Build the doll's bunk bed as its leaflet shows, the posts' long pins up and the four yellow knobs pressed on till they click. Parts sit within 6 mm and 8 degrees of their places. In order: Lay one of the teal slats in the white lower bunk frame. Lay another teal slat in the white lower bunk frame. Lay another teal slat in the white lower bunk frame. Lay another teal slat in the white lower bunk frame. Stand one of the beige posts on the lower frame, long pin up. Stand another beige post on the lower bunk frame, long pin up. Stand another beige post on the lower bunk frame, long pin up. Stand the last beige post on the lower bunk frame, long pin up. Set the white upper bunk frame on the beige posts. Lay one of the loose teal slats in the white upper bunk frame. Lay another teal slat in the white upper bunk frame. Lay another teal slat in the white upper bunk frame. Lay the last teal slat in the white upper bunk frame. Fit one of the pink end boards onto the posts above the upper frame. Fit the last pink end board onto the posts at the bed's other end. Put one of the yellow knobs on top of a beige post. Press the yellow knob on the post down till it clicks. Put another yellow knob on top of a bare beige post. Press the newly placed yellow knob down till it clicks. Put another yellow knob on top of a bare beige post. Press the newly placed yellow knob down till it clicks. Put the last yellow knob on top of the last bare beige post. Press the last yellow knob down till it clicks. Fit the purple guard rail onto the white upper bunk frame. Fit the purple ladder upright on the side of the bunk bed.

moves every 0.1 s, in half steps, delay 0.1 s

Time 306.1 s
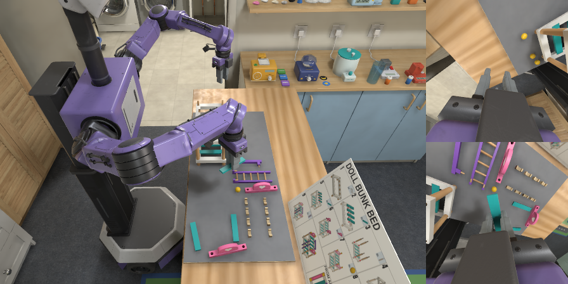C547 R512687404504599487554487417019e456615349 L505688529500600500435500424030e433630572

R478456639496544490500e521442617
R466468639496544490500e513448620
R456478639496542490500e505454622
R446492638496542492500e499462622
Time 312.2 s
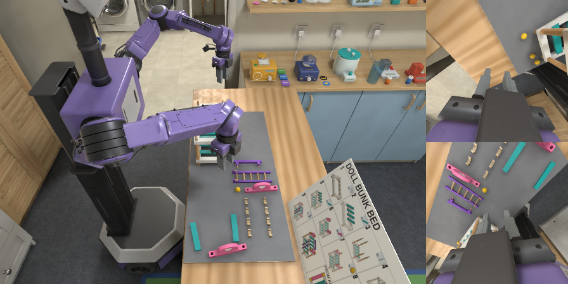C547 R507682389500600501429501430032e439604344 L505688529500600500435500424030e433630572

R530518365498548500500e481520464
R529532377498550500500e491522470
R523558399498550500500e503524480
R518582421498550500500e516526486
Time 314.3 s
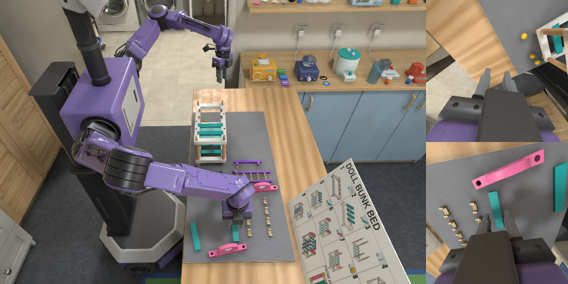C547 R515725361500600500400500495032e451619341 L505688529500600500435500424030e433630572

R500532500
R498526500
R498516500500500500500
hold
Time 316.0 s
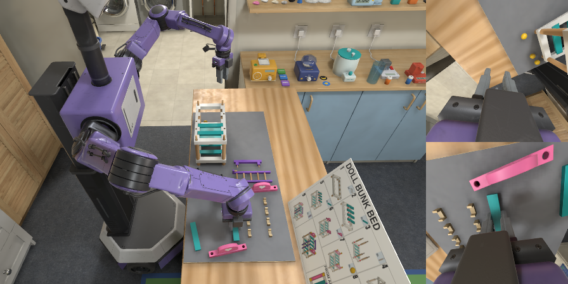C547 R515726361500600500400500494019e452619341 L505688529500600500435500424030e433630572

R522402559494476500500
R526388573492470500500e499454540
R528382581492466502500e499456544
R526382585492464502500e501460546
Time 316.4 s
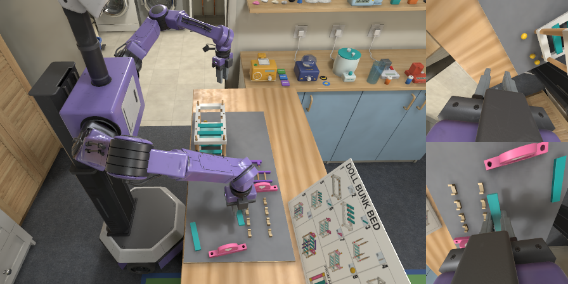C547 R519710371501600496402500479019e451612346 L505688529500600500435500424030e433630572

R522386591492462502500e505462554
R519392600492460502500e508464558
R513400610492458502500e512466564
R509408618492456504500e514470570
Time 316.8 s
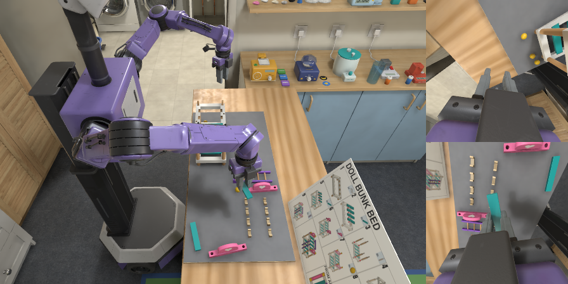C547 R522693386501600492409498459019e452606355 L505688529500600500435500424030e433630572

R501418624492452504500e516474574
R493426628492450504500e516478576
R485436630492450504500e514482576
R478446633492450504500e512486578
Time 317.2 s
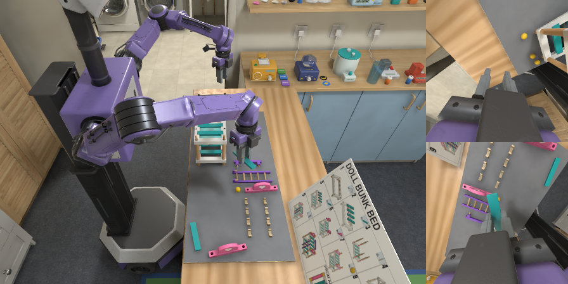C547 R522680406502599487423493437020e454602367 L505688529500600500435500424030e433630572

R470456633492450506500e512490578
R463466631492448506500e510494578
R455476629492450506500e508496576
R449486627492450506500e508500576
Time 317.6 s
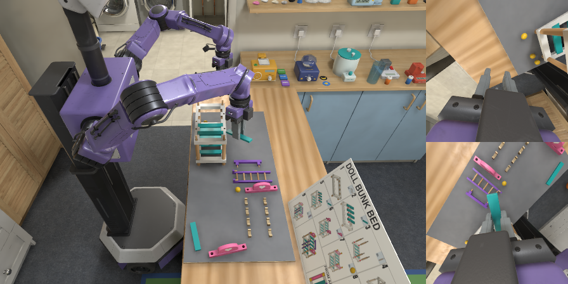C547 R517674427503599483443488419019e456601379 L505688529500600500435500424030e433630572

R441498624492450506500e506502574
R435512622492448508500e508508574
R429528618494448508500e508512572
R427542612494450508500e510518570
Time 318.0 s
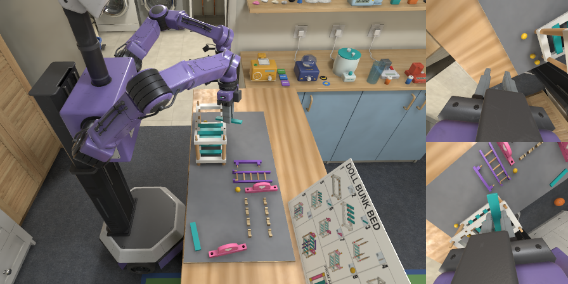C547 R507675446504598480468482407019e457602391 L505688529500600500435500424030e433630572

R427550604494452508500e508522568
R428556594496456508500e510524564
R438554578496464508500e507524554
R452548559498472506500e507522544
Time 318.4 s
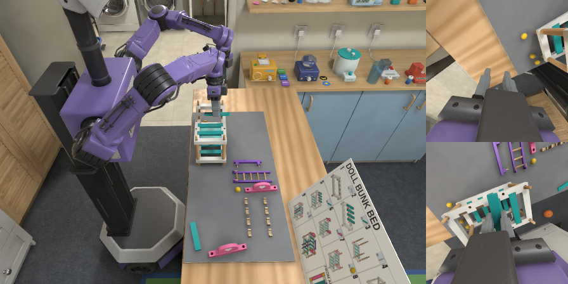C547 R496683461505597478493478403019e458605401 L505688529500600500435500424030e433630572

R469540537e507518528
R484530518
R494520506500496500500
hold
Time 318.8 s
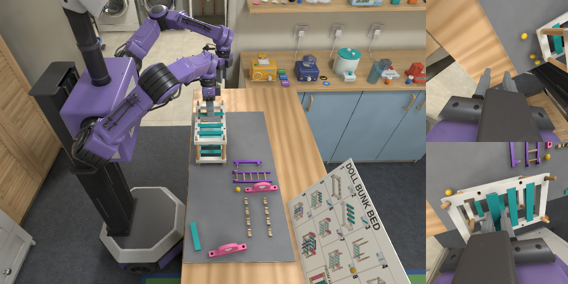C547 R492689466505597477500477403019e459608405 L505688529500600500435500424030e433630572

hold
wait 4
R500502498
R500506498
R498510496
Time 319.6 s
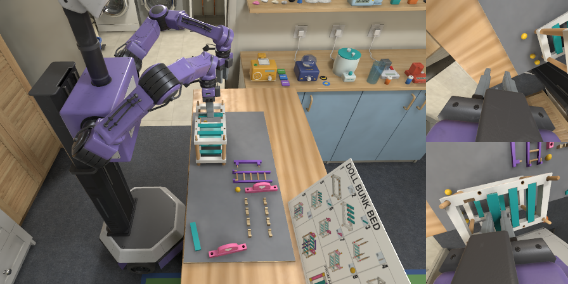C547 R492689466505597477500477403019e459608405 L505688529500600500435500424030e433630572

R496510496
hold
R496506498500500506500
R498506500500500510500
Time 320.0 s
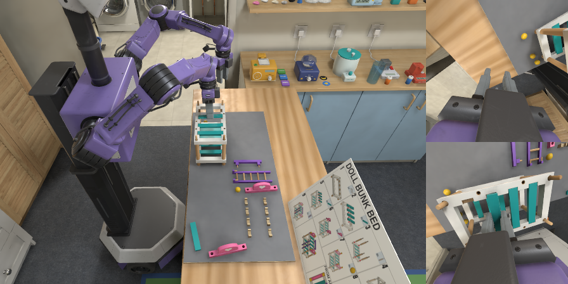C547 R492691466505597477501477403019e460608405 L505688529500600500435500424030e433630572

R498506502500500510500
R500504504504500506500
R500504504516500504500
R500506502530500501500
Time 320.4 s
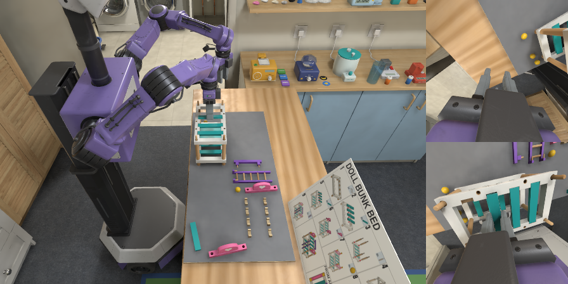C547 R492692466501598478502478402019e461609404 L506688529500600500435500424030e433630572

R500508498536500501500e520502425
R500510498534500501500e518506427
R500510498526500501500e515508446
Re507506470
